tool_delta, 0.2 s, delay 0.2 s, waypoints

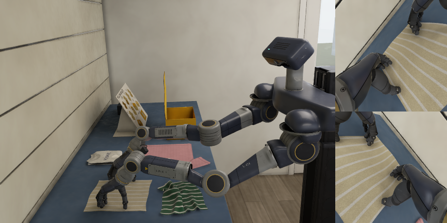R -232 714 1319, -1 100 0, -95 -1 -32, 76, tips 15 1 124, 21 91 125, 4 94 125, -12 90 122, -27 90 109. L -244 714 1132, -1 100 0, 93 1 -36, 77, tips 15 -1 124, 21 -92 126, 4 -93 125, -13 -90 121, -28 -91 108. Base. Camera 728, -1 29 96, 100 4 0

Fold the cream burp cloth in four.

R500500504499500499475t501517500i500491500m500493500r500492500l500494500 L500500504500500500475t500482501i499510501m500508501r500506500l500506500 B500500500
